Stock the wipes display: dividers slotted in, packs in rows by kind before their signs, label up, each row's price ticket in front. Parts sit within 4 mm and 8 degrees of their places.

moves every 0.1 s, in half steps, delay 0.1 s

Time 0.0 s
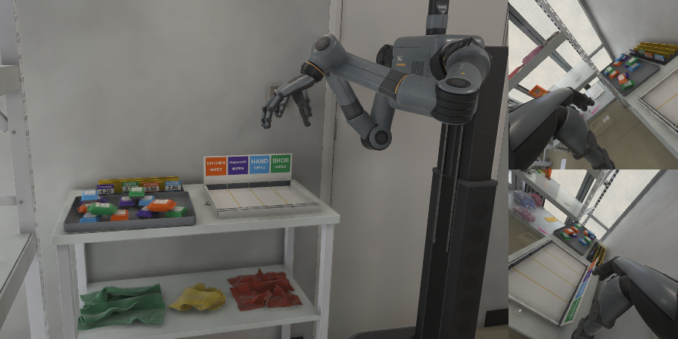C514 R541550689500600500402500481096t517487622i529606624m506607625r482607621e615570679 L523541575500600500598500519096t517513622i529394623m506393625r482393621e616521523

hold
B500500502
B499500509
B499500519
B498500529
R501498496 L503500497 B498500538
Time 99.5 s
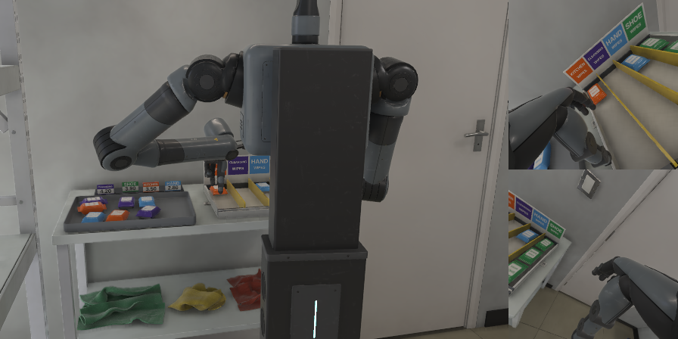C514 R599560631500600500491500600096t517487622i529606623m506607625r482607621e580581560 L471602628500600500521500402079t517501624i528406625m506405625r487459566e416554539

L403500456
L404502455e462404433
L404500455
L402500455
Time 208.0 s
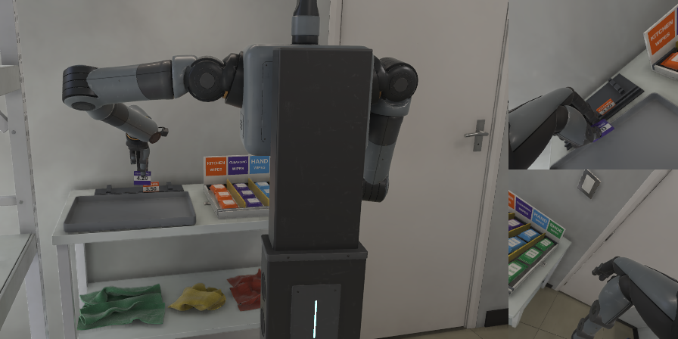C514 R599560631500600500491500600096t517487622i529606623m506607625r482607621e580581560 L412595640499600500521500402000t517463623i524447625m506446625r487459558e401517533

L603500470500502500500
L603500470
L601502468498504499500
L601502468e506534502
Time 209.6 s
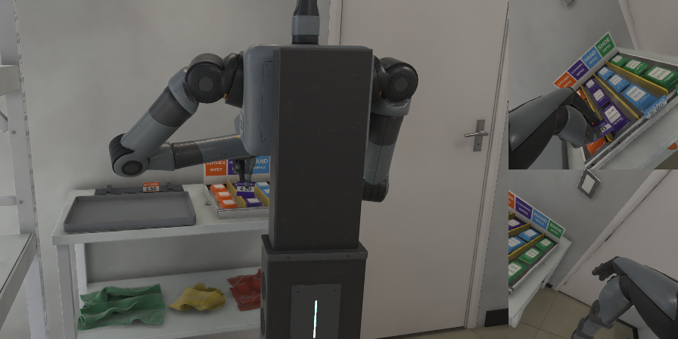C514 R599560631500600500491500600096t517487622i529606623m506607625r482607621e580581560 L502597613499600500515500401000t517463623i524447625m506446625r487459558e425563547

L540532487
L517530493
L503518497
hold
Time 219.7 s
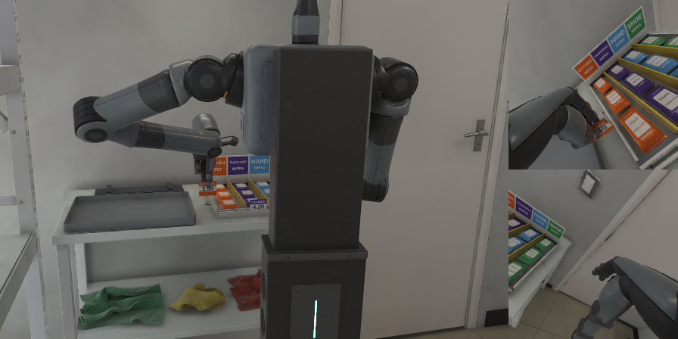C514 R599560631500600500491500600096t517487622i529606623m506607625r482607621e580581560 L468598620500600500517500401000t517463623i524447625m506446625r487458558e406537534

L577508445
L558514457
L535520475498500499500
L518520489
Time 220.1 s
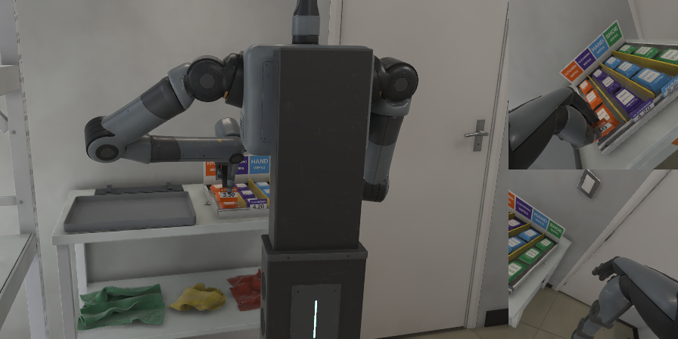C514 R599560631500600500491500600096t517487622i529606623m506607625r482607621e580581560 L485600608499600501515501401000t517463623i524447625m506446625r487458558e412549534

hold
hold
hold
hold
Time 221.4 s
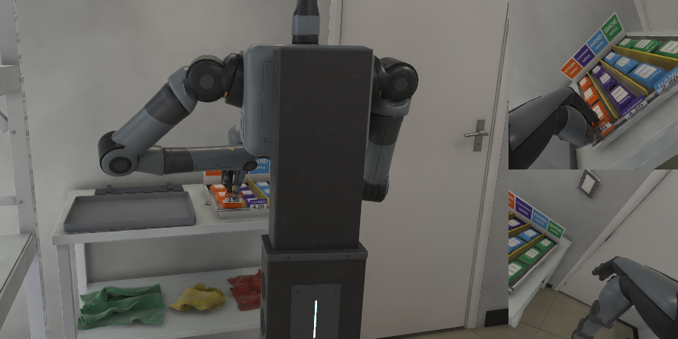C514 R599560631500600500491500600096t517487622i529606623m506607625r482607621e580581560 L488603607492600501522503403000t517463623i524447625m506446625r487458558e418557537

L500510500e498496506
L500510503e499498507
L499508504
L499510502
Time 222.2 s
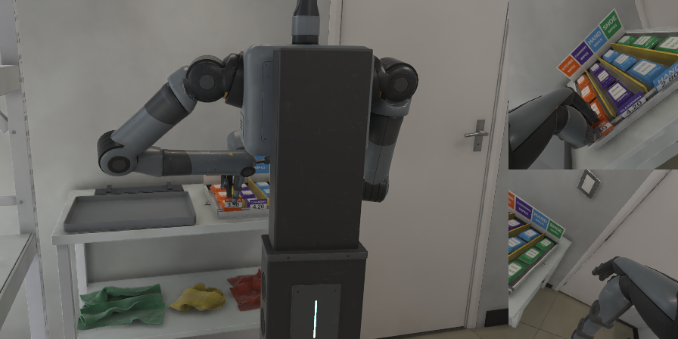C514 R599560631500600500491500600096t517487622i529606623m506607625r482607621e580581560 L487607608495600502522503403000t516463623i524447625m506446625r487458558e417556535

L494512498503500490500
L496510499
L498508499500500497500
hold
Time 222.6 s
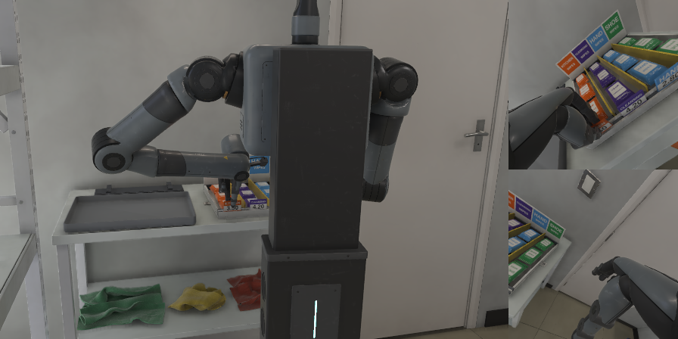C514 R599560631500600500491500600096t517487622i529606623m506607625r482607621e580581560 L487609607500600503522503403000t516463623i524447625m506446625r487458558e415554533

hold
hold
hold
hold
L500498500t500495499i500503499m500502499
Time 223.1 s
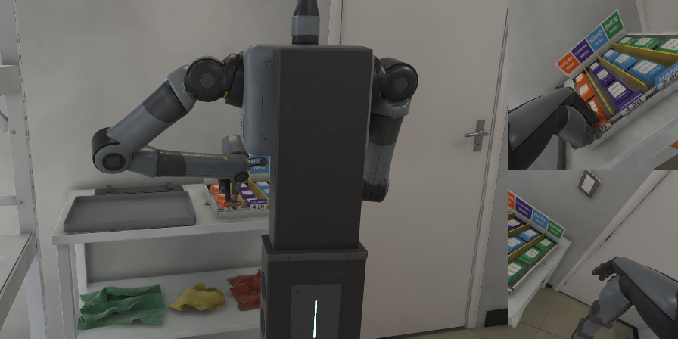C514 R599560631500600500491500600096t517487622i529606623m506607625r482607621e580581560 L487610607500600503522503403000t516463623i524447625m506446625r487458558e415554532

Lt500499500i500501500m500501500
L500496500t500501500i500499500m500499500
L500494500t500501500i500499500m500498500
L500482500t500502500i500498500m500498500
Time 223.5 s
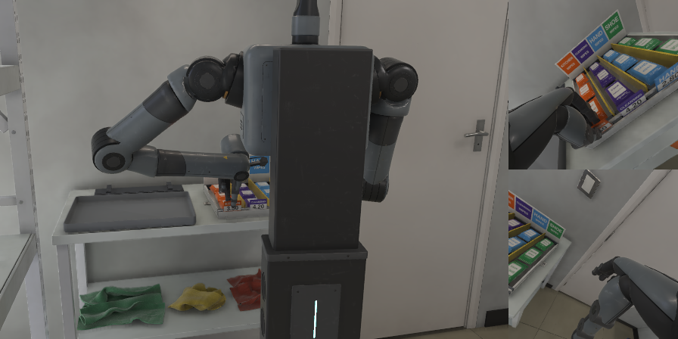C514 R599560631500600500491500600096t517487622i529606623m506607625r482607621e580581560 L487609607501600503522503403003t516465624i524446625m506446625r487458558e415554532

L499468502t500502500i500497500m500497500
L493462502t500506500i501492500m500492500r500501502
L486464504499500502500t500511500i501487500m500487500r500501505
L483464504t500516500i502483500m500484500r500501505
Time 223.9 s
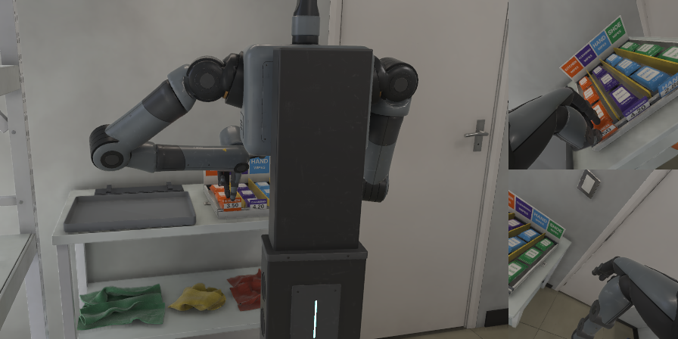C514 R599560631500600500491500600096t517487622i529606623m506607625r482607621e580581560 L486603608500600503522503403012t516469624i525441625m506440625r487459559e414553533

L490462505498502499500t500518500i502482500m500482500r500500506e521526460
L483462507498500499500t501519500i502482500m500482500r500500504e586592400
L468464507497498500500t501519500i502482500m500482500r500500503e647620373
L455464506t500517500i502484500m500484500e681606394
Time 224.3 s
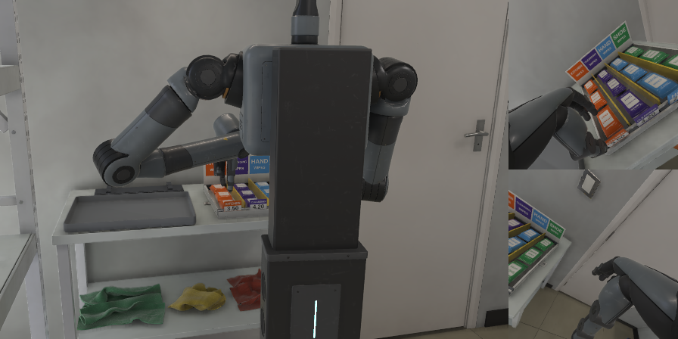C514 R599560631500600500491500600096t517487622i529606623m506607625r482607621e580581560 L482595609501600502522501402055t517490624i527419625m506418625r487459565e421560523

L457470507497498503500t500510500e674576436
L465480507t500503499r500500501e643548472
L479488506e592524492
L490494502t500499500e538510499
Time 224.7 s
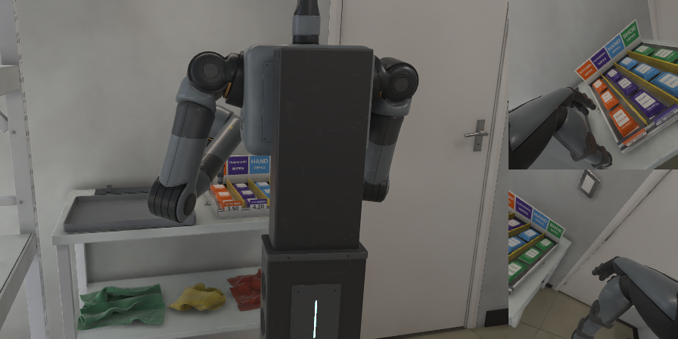C514 R600560631500600500491500600096t517487622i529606623m506607625r482607621e580581560 L474589610501600500523500403080t517502624i528406625m506405625r487459567e455577508

L497498500e507502501
hold
hold
hold
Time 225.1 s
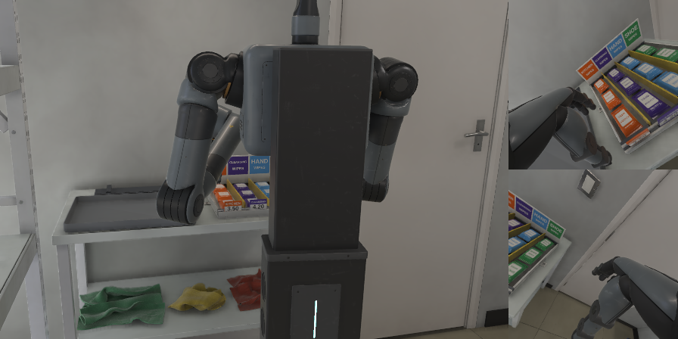C514 R599560631500600500491500600096t517487622i529606623m506607625r482607621e580581560 L473589610500600500523500403080t517501624i528406625m506405625r487459567e460578507

hold
hold
hold
hold
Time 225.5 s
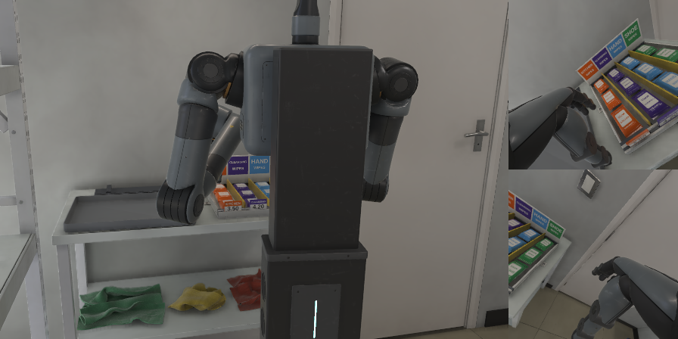C514 R599560631500600500491500600096t517487622i529606623m506607625r482607621e580581560 L473589611500600500523500403080t517501624i528406625m506405625r487459567e460578508

hold
hold
hold
hold
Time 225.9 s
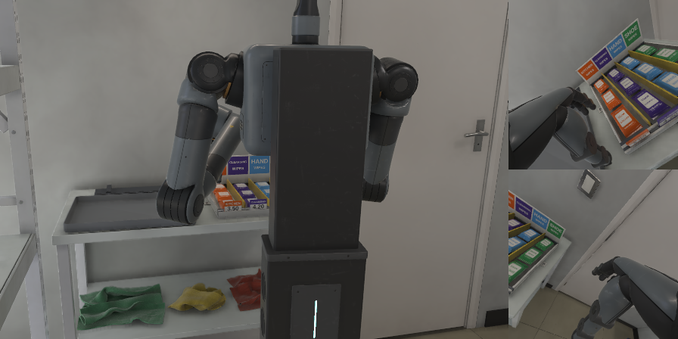C514 R599560631500600500491500600096t517487622i529606623m506607625r482607621e580581560 L473589611500600500523500403080t517501624i528406625m506405625r487459567e460578508

done
